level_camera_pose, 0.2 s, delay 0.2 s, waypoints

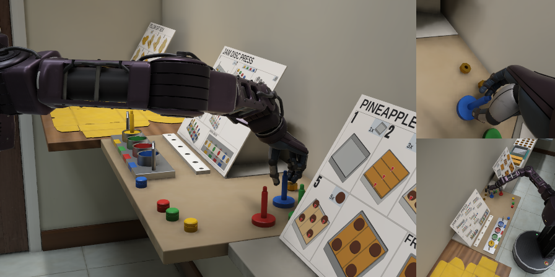R 165 404 1131, 0 100 0, 83 0 55, 27, tips 13 19 104, 20 59 105, 5 59 105, -8 34 55, -18 33 50. Base. Camera 463, 0 27 96, 100 -1 0
R541601533500600500583500555027t500500500i500500500m500500500r500500500l500500500 B500500500

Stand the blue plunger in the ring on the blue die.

R541603533500600500583500555025t500503500i500497500m500497500
